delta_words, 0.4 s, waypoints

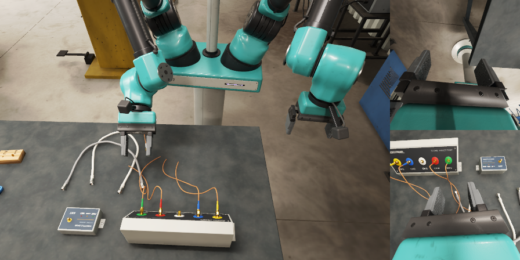R -158 509 389, 0 53 -85, -99 -10 -6, 50. L 299 484 444, 0 100 0, -99 0 14, 94. Camera 633, -1 74 67, 100 1 0

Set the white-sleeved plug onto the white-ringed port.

R left 12 down 33 away 81 ccw 8 tipright 2 L right 0
